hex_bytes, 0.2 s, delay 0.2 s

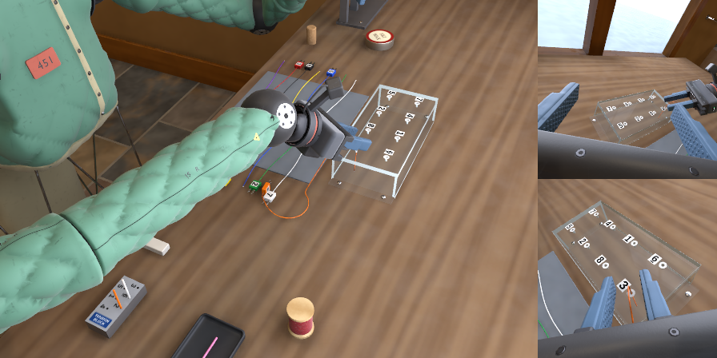R 121 625 753, 72 56 41, 49 0 -87, 30. L 204 490 1025, 35 22 -91, -92 -12 -38, 110. Camera 709, -4 69 72, 100 5 0

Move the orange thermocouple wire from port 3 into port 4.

800800800800800800FFF800800800800800800000
